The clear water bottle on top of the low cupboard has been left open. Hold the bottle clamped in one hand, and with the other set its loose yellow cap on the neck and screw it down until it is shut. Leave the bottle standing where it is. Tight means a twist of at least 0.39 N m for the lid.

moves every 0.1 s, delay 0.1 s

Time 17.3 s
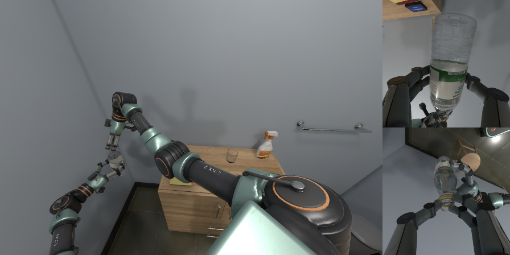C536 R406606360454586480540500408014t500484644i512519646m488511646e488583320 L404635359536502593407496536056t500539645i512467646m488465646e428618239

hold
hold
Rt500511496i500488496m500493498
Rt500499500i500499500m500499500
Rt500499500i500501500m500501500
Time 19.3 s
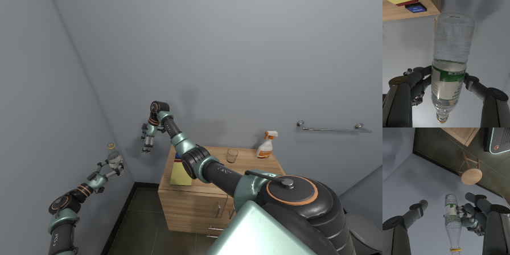C536 R440628382453586482545506411071t500455646i512544647m488543647e513600329 L403634358535504593407494536050t500536645i512470646m488469646e428618239

R542535512504498499500 L495497495497500507500
R544534511504497499500 L494496495497500507500
R546532510505497498500 L494496495497500507500
R547531509505496498500 L494495495497499507500
R547529507505496498500 L495495494497499507500
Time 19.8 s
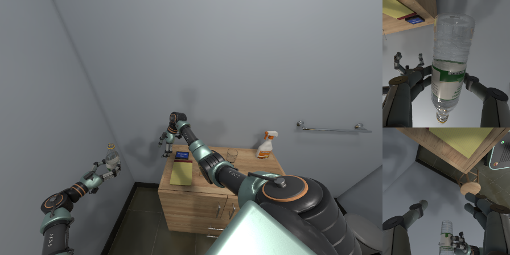C536 R462646389455588486550511414071t500455646i512544647m488543647e529609328 L400634357534514593408485536050t500536645i512470646m488469646e427618237

R550528507505495498500 L494495494496500508500
R549524505505495497500 L495494494496500508500
R550524504505495496500 L494493495497500508500
R550522502506494496500 L494495495497500507500
R553521501506493496500 L493494495497500507500
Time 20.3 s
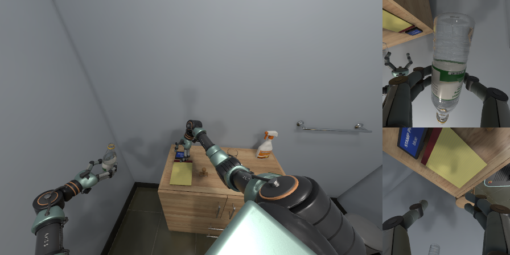C536 R485659392460591490557516419071t500455646i512544647m488543647e544613327 L397633355531524592410475537050t500536645i512470646m488469646e427619237

R553518500506492496500 L494494494497500507500
R554516500506492495500 L495494494497500507500
R554513498506491495500 L496494495497500507500
R555512497505490494500 L496495496498500506500
R556509496506489493500 L497495497499499504500
